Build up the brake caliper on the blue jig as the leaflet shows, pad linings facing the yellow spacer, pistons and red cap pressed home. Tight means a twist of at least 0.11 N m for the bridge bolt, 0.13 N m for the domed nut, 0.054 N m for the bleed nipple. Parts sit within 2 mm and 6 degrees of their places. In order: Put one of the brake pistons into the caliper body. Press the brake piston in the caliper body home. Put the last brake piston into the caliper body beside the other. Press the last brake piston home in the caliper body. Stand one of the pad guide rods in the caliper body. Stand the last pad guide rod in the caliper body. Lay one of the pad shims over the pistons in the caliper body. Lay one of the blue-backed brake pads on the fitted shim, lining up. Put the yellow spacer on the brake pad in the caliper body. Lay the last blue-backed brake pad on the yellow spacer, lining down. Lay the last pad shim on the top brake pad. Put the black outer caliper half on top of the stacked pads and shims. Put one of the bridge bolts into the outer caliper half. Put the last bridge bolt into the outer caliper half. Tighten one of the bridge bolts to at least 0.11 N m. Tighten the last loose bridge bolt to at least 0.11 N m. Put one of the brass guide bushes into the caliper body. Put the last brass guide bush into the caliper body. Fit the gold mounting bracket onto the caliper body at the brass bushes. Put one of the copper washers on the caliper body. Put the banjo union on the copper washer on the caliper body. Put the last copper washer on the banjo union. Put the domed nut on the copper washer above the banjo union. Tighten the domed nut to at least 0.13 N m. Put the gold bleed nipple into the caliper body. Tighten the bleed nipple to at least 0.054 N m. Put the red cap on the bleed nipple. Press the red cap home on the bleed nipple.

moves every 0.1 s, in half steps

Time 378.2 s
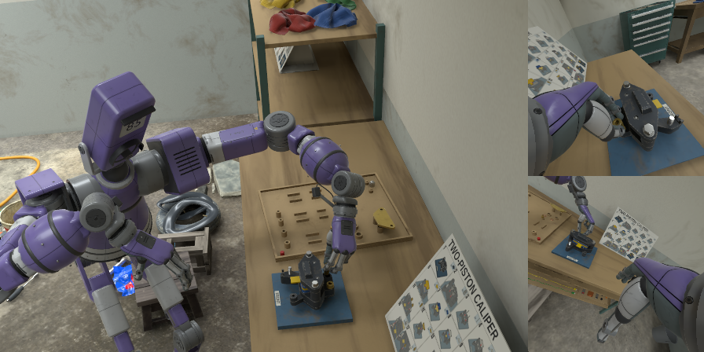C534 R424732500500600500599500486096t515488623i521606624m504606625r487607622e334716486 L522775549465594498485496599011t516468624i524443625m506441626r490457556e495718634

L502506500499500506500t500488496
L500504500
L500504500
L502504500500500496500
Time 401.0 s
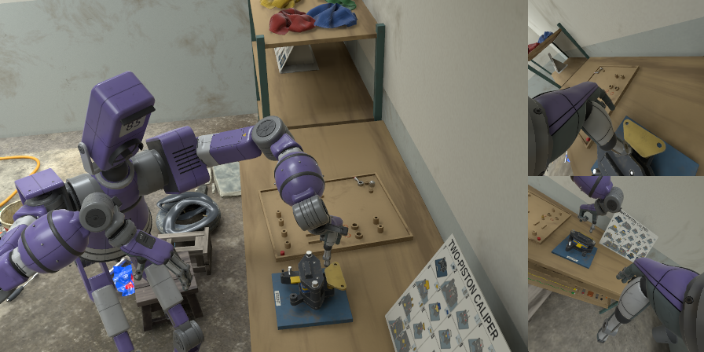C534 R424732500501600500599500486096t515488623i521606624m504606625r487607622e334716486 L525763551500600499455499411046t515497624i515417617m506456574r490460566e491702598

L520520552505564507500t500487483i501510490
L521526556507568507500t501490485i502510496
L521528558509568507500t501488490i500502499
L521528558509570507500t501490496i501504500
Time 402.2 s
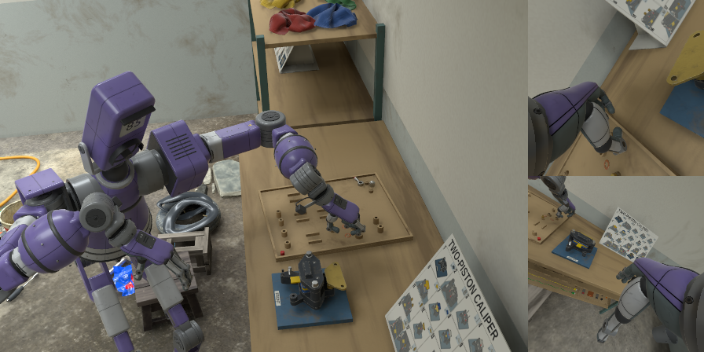C534 R424732500501600500599500486096t515488623i521606624m504606625r487607622e334716486 L538779586508598521407500537018t516477606i517431607m506456574r490460566e486731657

L517528560509570495500t501499500i500499500m500500501
L517528562509570493500m500500501r500500501
L517526558507568491500
L516526554507564491500
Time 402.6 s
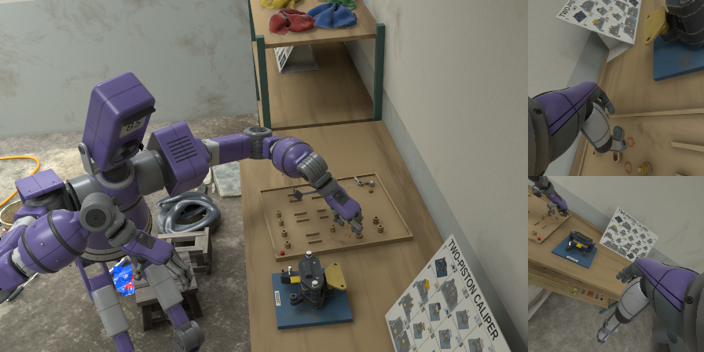C534 R424732500501600500599500486096t515488623i521606624m504606625r487607622e334716486 L542784599522596518436500577017t517476606i517430607m506456575r490460566e474748669

L513524545505554493500
L510526531504536496500
L506528519502522496500
L503520508
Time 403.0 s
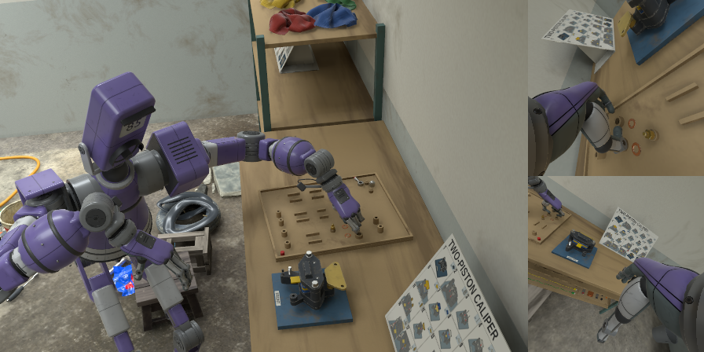C534 R424732500501600500599500486096t515488623i521606624m504606625r487607622e334716486 L544789605531594513461500592017t517476606i517430607m506456575r490460566e469752672

L500512502
L500506498
hold
hold
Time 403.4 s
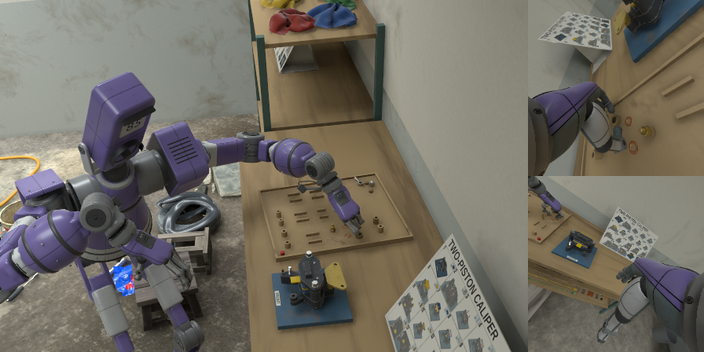C534 R424732500500600500599500486096t515488623i521606624m504606625r487607622e334716486 L544791606531594513462500592017t517476606i517430607m506456575r490460566e468753673

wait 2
L494512501502500500500
L488526501
L490534503
L496530502
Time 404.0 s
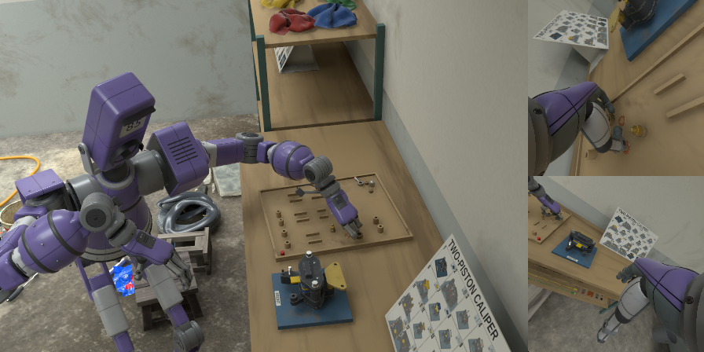C534 R424732500500600500599500486096t515488623i521606624m504606625r487607622e334716486 L543795606531594513462500592017t517476606i517430607m506456575r490460566e467754673

L500518500
hold
Li500500501
hold
Lt500497500i500502501
Lt500495500i500504501
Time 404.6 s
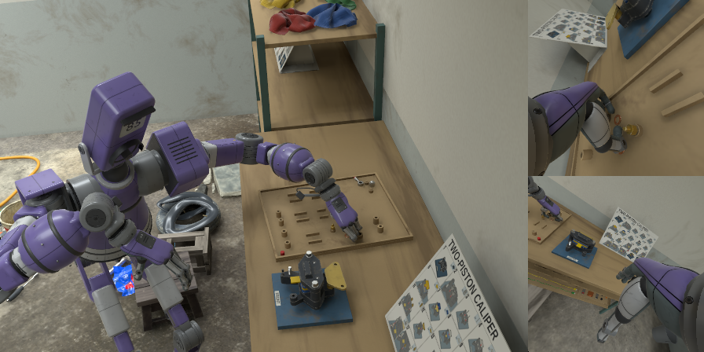C534 R424732500500600500599500486096t515488623i521606624m504606625r487607622e334716486 L543797606532594513462500592016t517475606i517431607m506456575r490460566e467754673

Li500505500
Li501505500
Lt500498500i501505500
Li501505500
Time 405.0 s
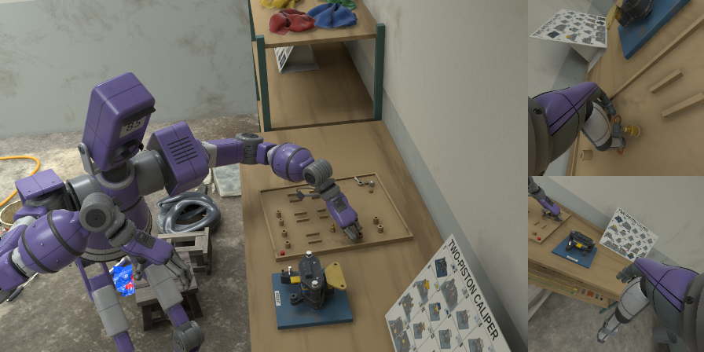C534 R424732500500600500599500486096t515488623i521606624m504606625r487607622e334716486 L543797606532594513462500592009t517470606i518436608m506456575r490460566e467754673

Lt500498500i500505500
Lt500498500i500505500
Lt500497500i500505500
Lt500497500
Lt500500499i500502499m500500499r500500499
